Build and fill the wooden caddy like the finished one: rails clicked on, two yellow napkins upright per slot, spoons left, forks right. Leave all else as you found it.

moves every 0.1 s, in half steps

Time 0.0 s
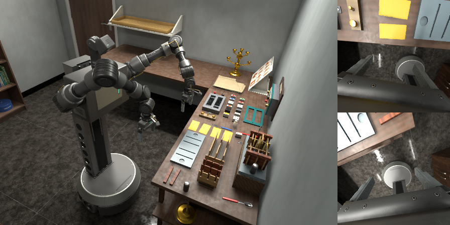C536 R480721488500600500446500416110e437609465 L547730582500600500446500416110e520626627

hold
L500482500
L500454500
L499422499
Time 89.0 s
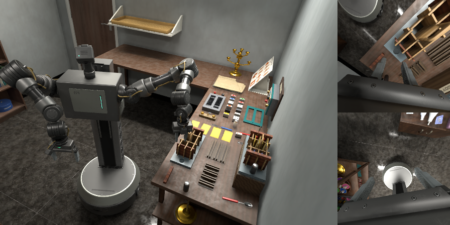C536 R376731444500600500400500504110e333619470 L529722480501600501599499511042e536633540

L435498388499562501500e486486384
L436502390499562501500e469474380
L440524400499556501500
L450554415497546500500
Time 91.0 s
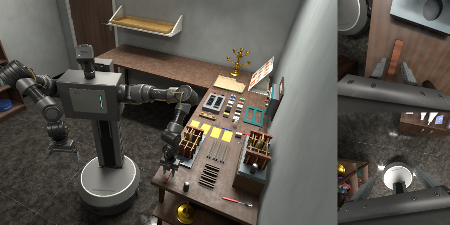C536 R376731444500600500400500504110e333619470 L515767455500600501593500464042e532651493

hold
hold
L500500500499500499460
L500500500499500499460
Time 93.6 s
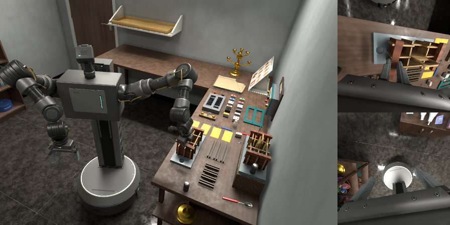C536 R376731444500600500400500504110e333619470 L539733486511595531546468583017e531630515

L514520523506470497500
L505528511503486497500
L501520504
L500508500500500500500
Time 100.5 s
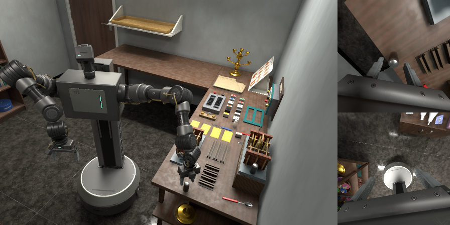C536 R375730444500600500400500504110e333619470 L539753431500600500593500536056e523646482

L501548499
L500528500
L500510500
hold
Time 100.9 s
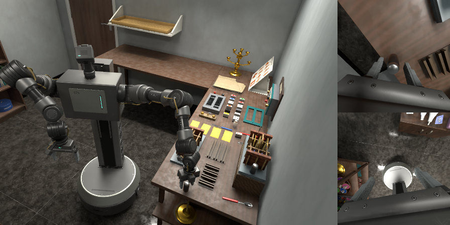C536 R375730444500600500400500504110e333619470 L540758431499600500593500536056e524650481

L500498500500500500460
L500498500500500500460
L500500500501500499460
hold
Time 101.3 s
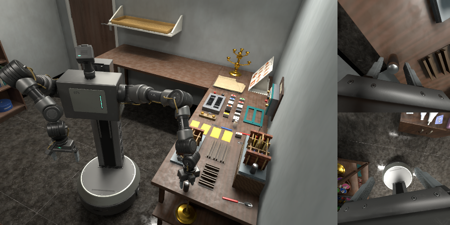C536 R376731444500600500400500504110e333619470 L540758431500600501593500536056e523650481

hold
hold
L500500500500500500460
L500500500499500501468
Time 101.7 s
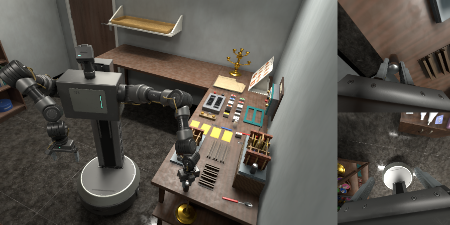C536 R375731444500600500400500504110e333619470 L540758431500600501593500536029e523650480

hold
hold
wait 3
L500476503501502499500
L497454511501506499500
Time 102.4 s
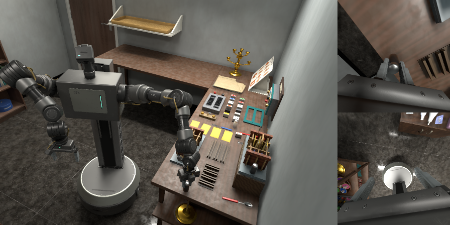C536 R376731444500600500400500504110e333619470 L540757431500600501593500536029e523649481

L493442542504520499500
L491452583511536500500
L489468616514552500500
L488486630517560500500
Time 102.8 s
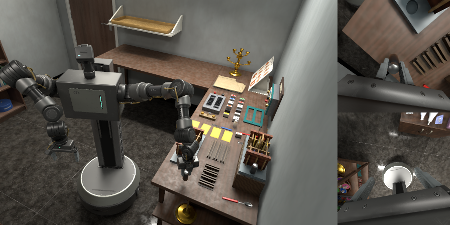C536 R375731444500600500400500504110e333619470 L538748445501600506599498513029e525638490

L487498637518562499500
L488500633518560499500
L489500619516554499500
L491502597513546499500
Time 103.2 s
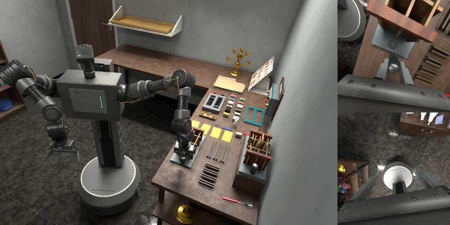C536 R375731444500600500400500504110e333619470 L536747471506599515596499472029e527630501

L494514561510528499500
L499524528507514499500
L500520508
hold
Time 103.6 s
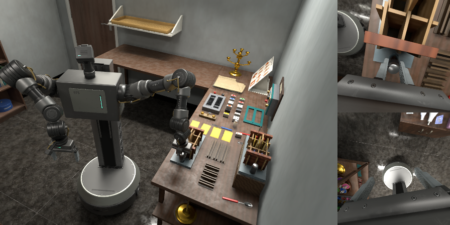C536 R376731444500600500400500504110e333619470 L535751479509598519591500459029e527631502

hold
hold
hold
hold
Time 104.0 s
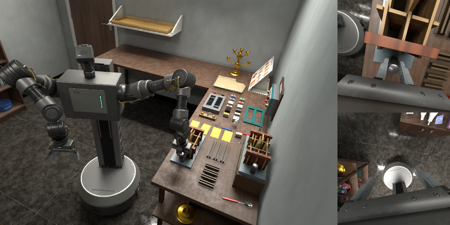C536 R375730444500600500400500504110e333619470 L535751479509598519591500459029e527631502

L501500499
L503502500
L504504502
L504508502499498501500
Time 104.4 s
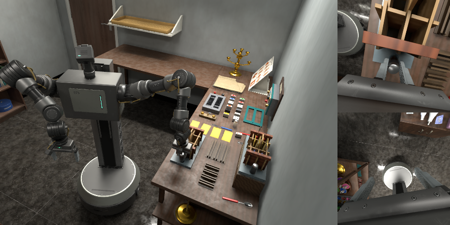C536 R375730444500600500400500504110e333619470 L535751479509598519591500459029e528631502

L501510499
L499508496
L496502490
L495500491497500500500
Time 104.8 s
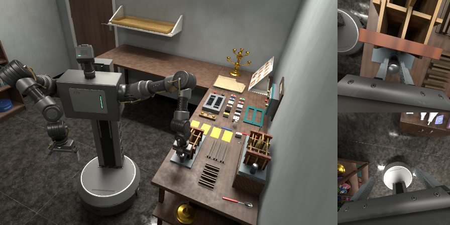C536 R376731444500600500400500504110e333619470 L535753478508598519592500460029e528633501

L499500499491500503500
L500502503484500507500
L501504504483500508500
L501504504486502508500
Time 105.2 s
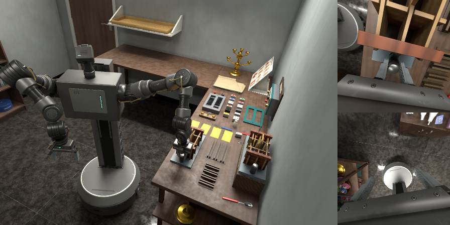C536 R376730445500600500400500504110e333619470 L536753479505599511592500460029e531633508

L501504504487500507500
L501502504489500505500
L501502504489500505500
L501504501490500504500
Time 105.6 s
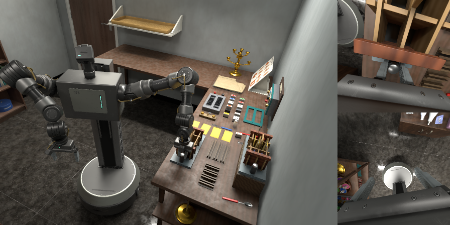C536 R375731444500600500400500504110e333619470 L536754480501600502591500460029e534634516

L501508501
L500510500
L499508501
hold
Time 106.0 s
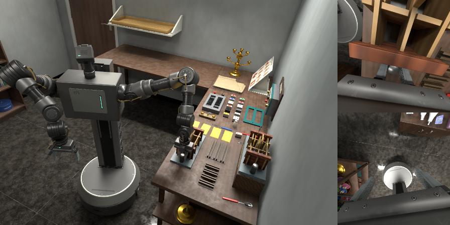C536 R375730444500600500400500504110e333619470 L536755480500600500592500460029e535635518

L500498500
hold
hold
hold
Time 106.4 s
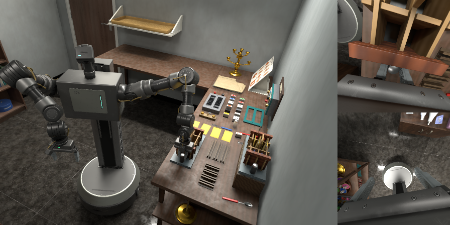C536 R376731444500600500400500504110e333619470 L536755480500600500592500460029e535635518

hold
hold
L499500501500500500517
hold
hold
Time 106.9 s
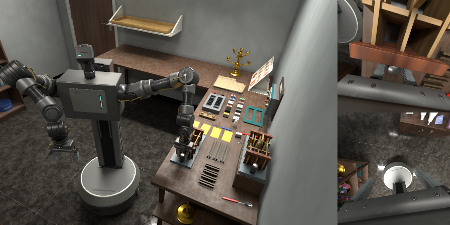C536 R376731444500600500400500504110e333619470 L536755480500600500592500460045e535635518

hold
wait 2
L500488500
L500468500
L500442500
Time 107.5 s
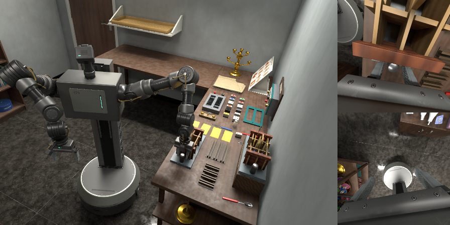C536 R376731444500600500400500504110e333619470 L536753480500600500592500460046e534633519

L499422501
L499406501
L499394501
L500392500
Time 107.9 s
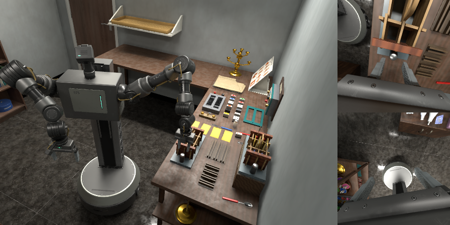C536 R375731444500600500400500504110e333619470 L536735480500600500592500460046e527620525

L500398500e469456549
L500416500e489482549
L500442500e503500541
L503468500e507504521
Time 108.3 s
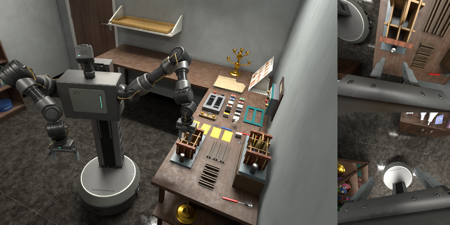C536 R375730444500600500400500504110e333619470 L536717480500600499592500460046e523614534

L501488499e505504509
hold
hold
hold
